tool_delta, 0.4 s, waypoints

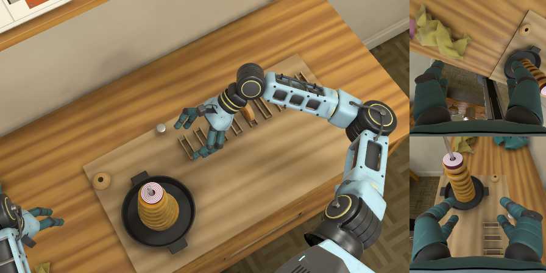R -51 1181 490, -64 68 -37, -51 0 86, 75, tips 19 -46 131, 19 46 131, -19 46 131, -19 -45 131. L -400 1115 223, 0 100 0, 62 0 78, 112, tips 19 66 131, 19 -66 131, -19 -66 131, -19 66 131. Base. Camera 1408, -2 92 39, 100 2 0

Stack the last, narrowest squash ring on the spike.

R353567454500439500501t500499500i500500500m500500500r500500500 L500500500 B500500500
